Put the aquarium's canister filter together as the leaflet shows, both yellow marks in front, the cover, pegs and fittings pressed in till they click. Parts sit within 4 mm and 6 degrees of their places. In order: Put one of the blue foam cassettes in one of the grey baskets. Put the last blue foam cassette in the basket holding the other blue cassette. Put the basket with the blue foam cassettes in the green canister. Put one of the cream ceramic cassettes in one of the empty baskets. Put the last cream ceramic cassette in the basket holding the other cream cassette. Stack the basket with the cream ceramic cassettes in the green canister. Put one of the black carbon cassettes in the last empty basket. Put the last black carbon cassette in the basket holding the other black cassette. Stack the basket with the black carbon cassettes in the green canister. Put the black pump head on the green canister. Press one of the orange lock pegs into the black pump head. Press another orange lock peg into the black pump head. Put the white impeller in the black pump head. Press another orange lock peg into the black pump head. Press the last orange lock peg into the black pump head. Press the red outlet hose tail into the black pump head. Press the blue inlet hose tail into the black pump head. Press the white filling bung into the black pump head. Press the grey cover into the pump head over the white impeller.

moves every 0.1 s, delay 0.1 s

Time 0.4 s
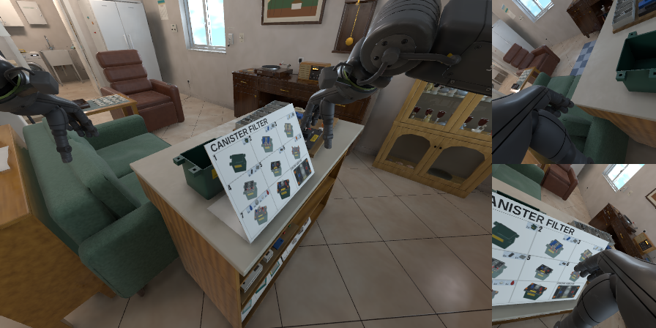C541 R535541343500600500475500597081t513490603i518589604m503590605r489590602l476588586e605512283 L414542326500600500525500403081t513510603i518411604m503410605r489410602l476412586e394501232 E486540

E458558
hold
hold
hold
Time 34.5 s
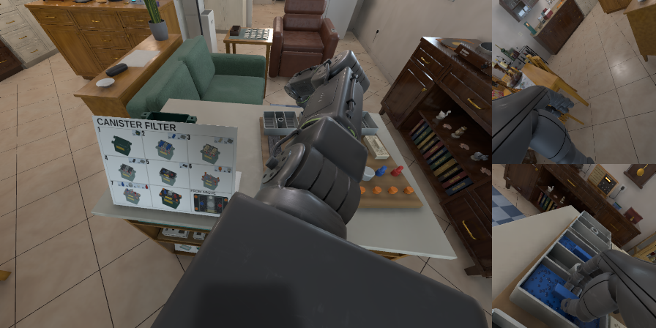C552 R574629420502600508600498498007t512528604i519548605m505548605r492536547l481536543e555549350 L371538231500600500589500455081t513510603i518411604m503410605r489410602l476412586e429497153 E437552

R501494499t500499500
R501488499t500499500i499502500m500502500
R502477499t500498500i500502500m500502500
R504469498501499501500t500498500i500503500m500503500
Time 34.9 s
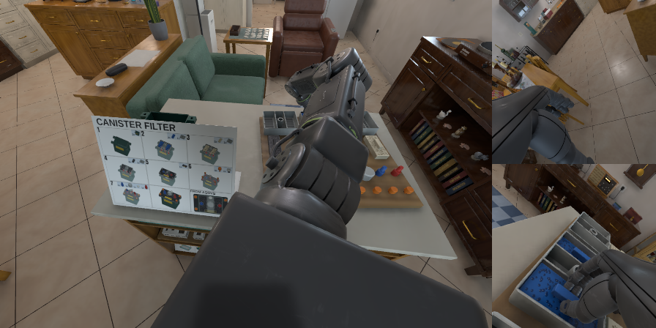C552 R574626420501600508600499498012t512526605i519550606m505550605r492536547l481536543e556547349 L371538231500600500589500455081t513510603i518411604m503410605r489410602l476412586e429497153 E437552

R515469498502498501500t501492500i500509500m500508500r500500502l501498502
R526476498t501488500i500514500m500513500r500499503l500499502
R531486499501498501500t501484500i500517500m500517500r500498506l500499503
R528493500501498501500t500489500r500499505l500499502
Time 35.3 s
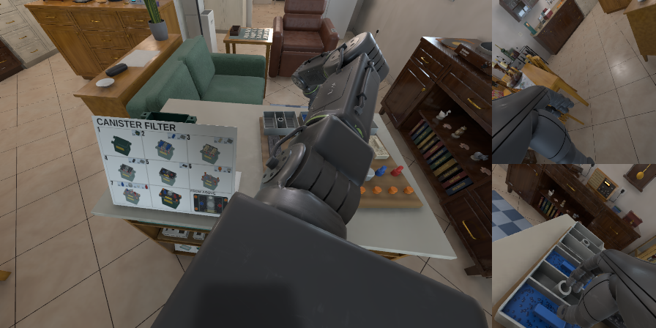C552 R581617420500600510600500500036t513515605i519564606m505563605r492534550l481534545e559540347 L371538231500600500589500455081t513510603i518411604m503410605r489410602l476412586e429497153 E437552

R518497500r500500503l501498503
R509498499r500500502l501499503
Rr500500502l501499502
Ri501500500
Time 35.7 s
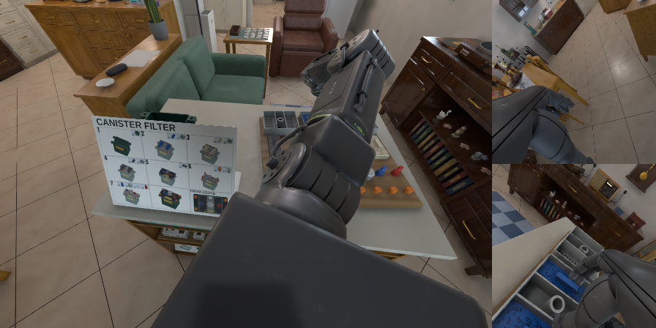C552 R586617420500599510600500502049t512509605i519570606m505570605r492534554l482532549e560539347 L371538231500600500589500455081t513510603i518411604m503410605r489410602l476412586e429497153 E437552

Rl500500501
Rr500500501
R501504498
R502512498l500500501
R502521498
R502527498
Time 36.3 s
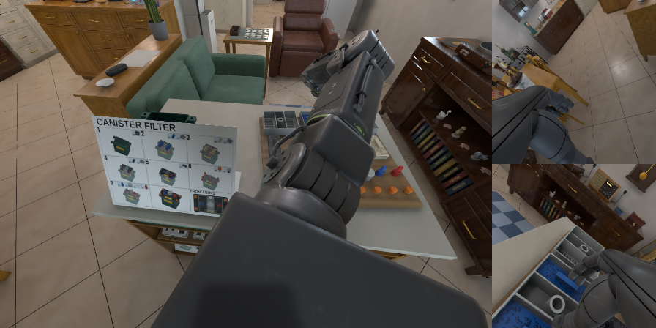C552 R586619420500599510600500502049t512509605i520570606m505570605r492534556l482532550e559541348 L371538231500600500589500455081t513510603i518411604m503410605r489410602l476412586e429497153 E437552

R501527498
R501522499
R501515499
hold
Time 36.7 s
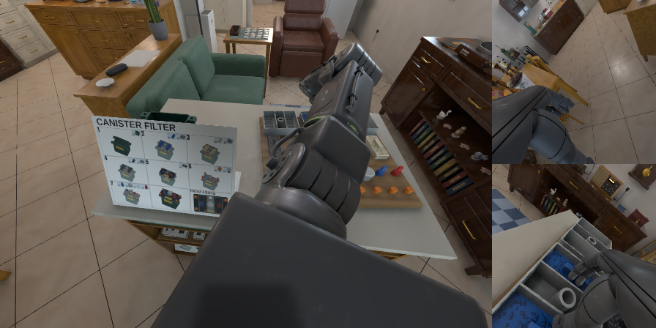C552 R586628420500599510600500502049t512509605i520570606m505570605r492534556l482532550e557547349 L371538231500600500589500455081t513510603i518411604m503410605r489410602l476412586e429497153 E437552

R500502498
hold
hold
Rt500502500i500498500m500497500
Rt500504500i500495500m500495500
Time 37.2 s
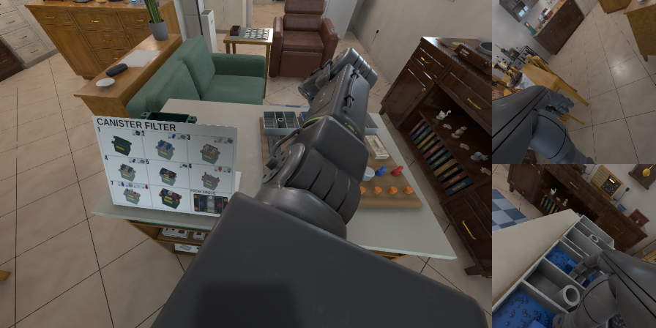C552 R587629420500599510600500502049t512509605i520570606m506570605r492534556l482532550e557548349 L371538231500600500589500455081t513510603i518411604m503410605r489410602l476412586e429497153 E437552

hold
Rt500504500i499500500m499500500
Rt501507499i499497499m500497499
Rt502523495i499489498m499490497r500500498l500501498
Rt503536489i499480496m499482495l501500498
